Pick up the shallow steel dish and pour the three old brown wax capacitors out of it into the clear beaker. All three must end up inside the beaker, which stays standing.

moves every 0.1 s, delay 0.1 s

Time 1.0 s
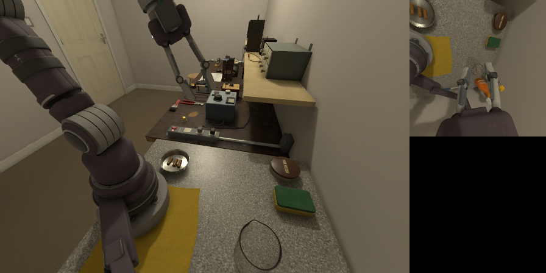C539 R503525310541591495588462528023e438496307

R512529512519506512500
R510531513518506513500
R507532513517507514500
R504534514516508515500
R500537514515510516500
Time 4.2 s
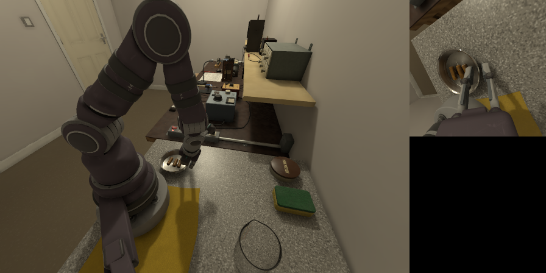C539 R491593327482592536591529471017e493504299

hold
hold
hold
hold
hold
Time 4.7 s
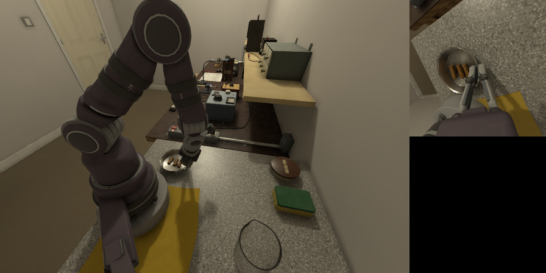C539 R491593327482592536591529471002e493504299

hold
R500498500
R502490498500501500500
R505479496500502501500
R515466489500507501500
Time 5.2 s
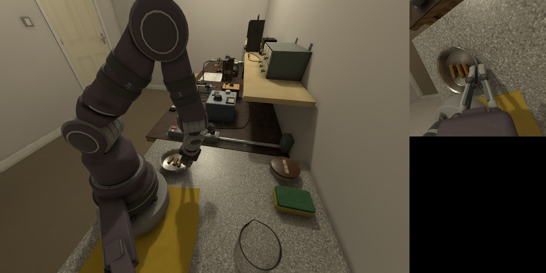C539 R491592326483592536591529471002e493503299

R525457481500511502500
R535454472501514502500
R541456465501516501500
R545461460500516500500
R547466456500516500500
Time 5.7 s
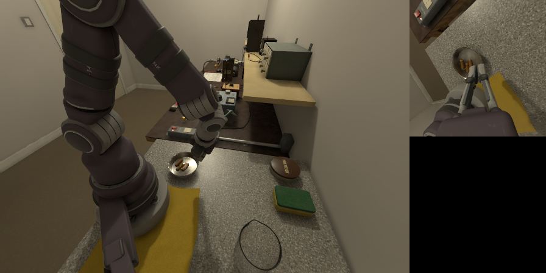C539 R503575317487591539585531456000e481495295

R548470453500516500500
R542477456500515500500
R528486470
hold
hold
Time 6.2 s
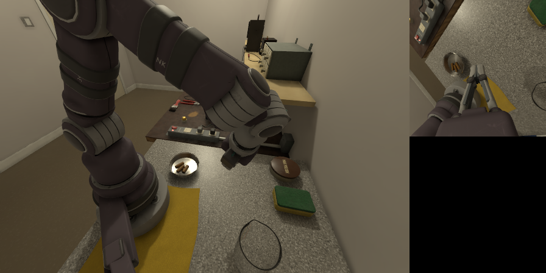C539 R519565302494591541575531441000e483497288

hold
hold
R495506508501499500517
R488514517502499500500
R478522526502498500500
R469527530501497500500
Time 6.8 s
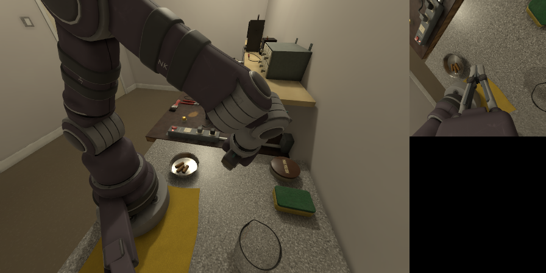C539 R518566303494591542575531442000e483497288

R461530529500497499500
R456530524498496499500
R459526517497496499500
R466520510
R479512505498498500500
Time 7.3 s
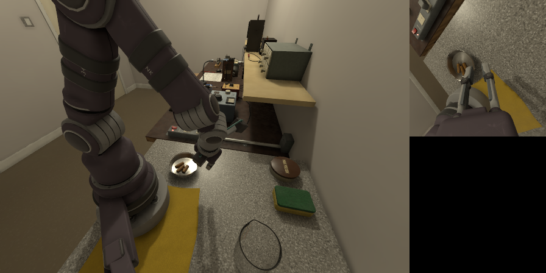C539 R505577313494591542577531444017e481495293

hold
hold
hold
hold
R499512504
R499524508
